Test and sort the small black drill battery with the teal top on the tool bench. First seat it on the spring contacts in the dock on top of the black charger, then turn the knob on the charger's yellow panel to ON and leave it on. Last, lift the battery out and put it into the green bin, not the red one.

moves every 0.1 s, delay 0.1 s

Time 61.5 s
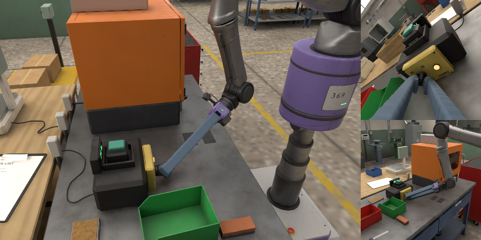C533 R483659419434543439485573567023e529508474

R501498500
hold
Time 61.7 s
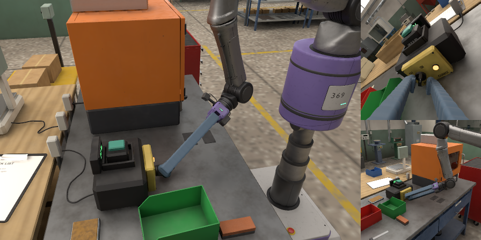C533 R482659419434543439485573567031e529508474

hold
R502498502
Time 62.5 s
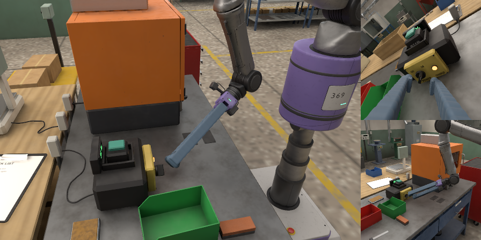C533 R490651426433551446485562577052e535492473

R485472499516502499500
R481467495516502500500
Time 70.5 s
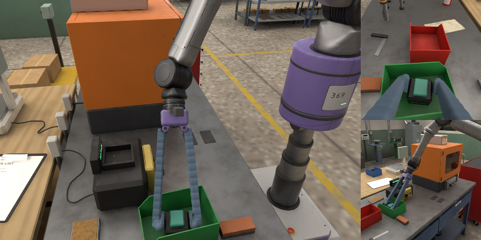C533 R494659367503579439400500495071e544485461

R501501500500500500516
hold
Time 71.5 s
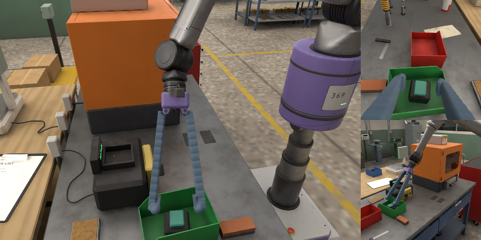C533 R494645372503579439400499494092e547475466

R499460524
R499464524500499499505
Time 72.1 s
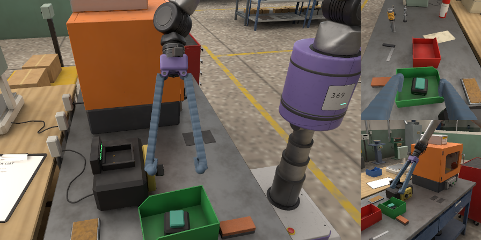C533 R494624386503579439400499494105e553457479

hold
R500498501501500500503
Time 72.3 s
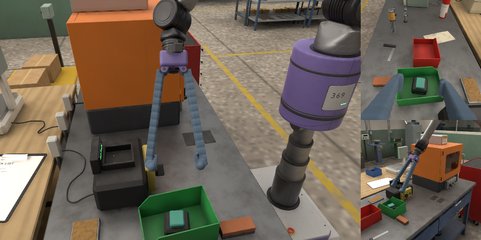C533 R493623387503579439400500494105e553456479

hold
R500498500500500500500
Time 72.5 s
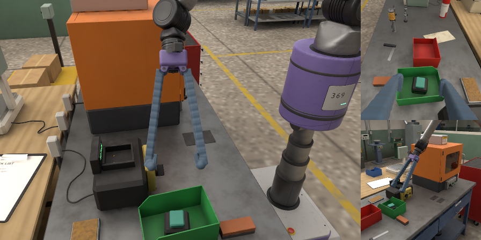C533 R493623387503580440400500494108e553456479

hold
R500499501
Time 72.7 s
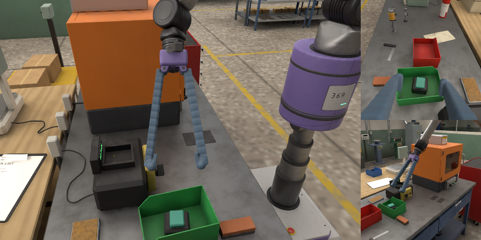C533 R493623387503580440400500494108e554456479

hold
hold
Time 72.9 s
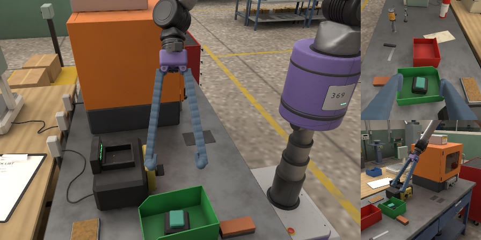C533 R494623387503580439400500494108e553456479

hold
hold
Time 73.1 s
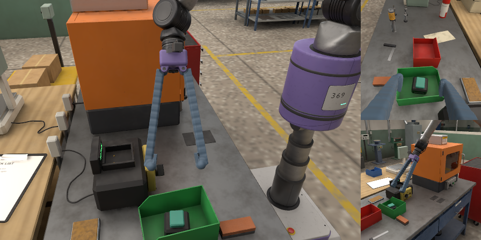C533 R494623387503580440400500494108e553456479

hold
hold
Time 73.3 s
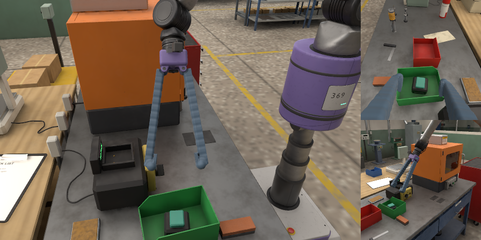C533 R494623387503580440400500494108e553456479

hold
hold
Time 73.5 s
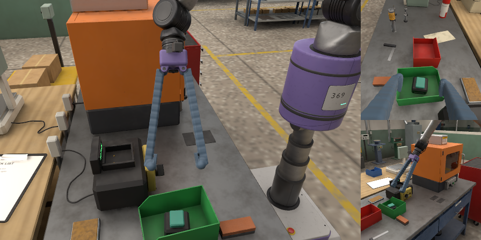C533 R494623387503580440400500494108e553456479

done
